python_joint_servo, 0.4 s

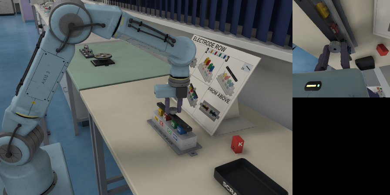R joints 25 25 17 93 -29 75 79, 554 -109 98, 0 0 -100, 96 -27 0, 29. Torso joints 385. Base. Camera 153 -727 484, 38 82 -43, 91 -42 -1
arm.servo_j([0.429, 0.430, 0.297, 1.620, -0.506, 1.316, 1.382])
arm.gripper.move(0.029)
torso.move(0.385)
base.move(0.000, 0.000, 0.000)

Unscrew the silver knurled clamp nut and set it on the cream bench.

arm.servo_j([0.524, 0.433, 0.460, 1.644, -0.578, 1.316, 0.585])
arm.gripper.move(0.000)
